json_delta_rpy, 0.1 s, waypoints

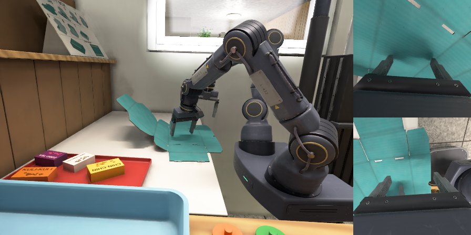R 304 -259 98, 11 -1 -99, -99 4 -11, 104. L 410 -161 29, 14 -28 -95, 90 43 0, 92. Base. Camera 462 725 323, -3 -97 -25, -100 2 3

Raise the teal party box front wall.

{"right": {"position": {"x": -10.3, "y": 45.3, "z": -42.5}, "rotation": {"roll": 0.3, "pitch": 0.1, "yaw": 0.1}}, "left": {"position": {"x": 4.0, "y": 2.6, "z": -2.6}, "rotation": {"roll": 0.3, "pitch": 0.3, "yaw": -20.7}}, "base": {"forward": 0.3, "left": -0.1, "turn_left": 0.0}}
